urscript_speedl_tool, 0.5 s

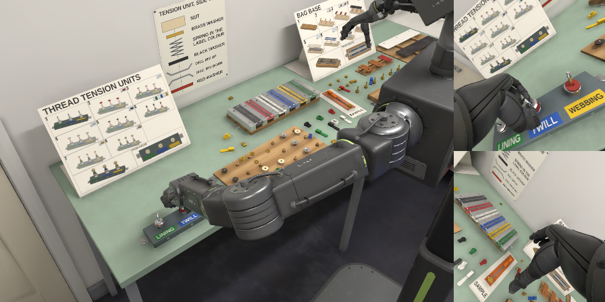R 419 642 1303, 0 100 0, -72 0 69, 81, tips 13 -10 103, 18 89 104, 3 90 105, -11 90 102, -24 88 86. L -167 883 781, 10 99 9, 66 0 -75, 9, tips 14 -23 91, 15 -53 92, 6 -36 59, -8 -35 52, -18 -34 47. Base. Camera 933, -3 65 76, 100 4 0

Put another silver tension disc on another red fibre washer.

speedl(in_tool([0.000, 0.000, 0.000, 0.00, 0.00, 0.00]), a=5) # right
rq_move(0) # right
set_thumb([0.000, 0.000, 0.000]) # right
set_index([0.000, 0.000, 0.000]) # right
set_middle([0.000, 0.000, 0.000]) # right
set_ring([0.000, 0.000, 0.000]) # right
set_little([0.000, 0.000, 0.000]) # right
speedl(in_tool([-0.002, 0.001, 0.009, 0.00, 0.00, 0.00]), a=5) # left
rq_move(233) # left
set_thumb([0.000, 0.000, 0.000]) # left
set_index([0.000, 0.000, 0.000]) # left
set_middle([0.000, 0.000, 0.000]) # left
set_ring([0.000, 0.000, 0.000]) # left
set_little([0.000, 0.000, 0.000]) # left
set_base([0.000, 0.000, 0.000])
